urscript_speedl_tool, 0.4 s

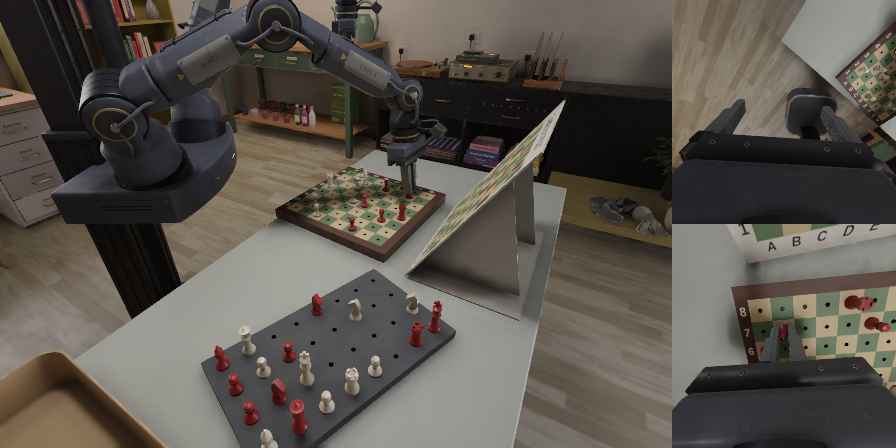R 176 412 798, 14 98 -11, -61 0 -79, 12. L 30 179 1186, 0 100 0, -2 0 -100, 110. Base. Camera 468, -1 55 84, 100 2 0

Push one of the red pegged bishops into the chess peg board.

speedl(in_tool([0.001, -0.002, -0.024, 0.00, 0.00, 0.00]), a=5) # right
rq_move(199) # right
speedl(in_tool([0.002, 0.000, 0.001, 0.00, 0.00, 0.00]), a=5) # left
rq_move(0) # left
set_base([0.000, 0.000, 0.000])
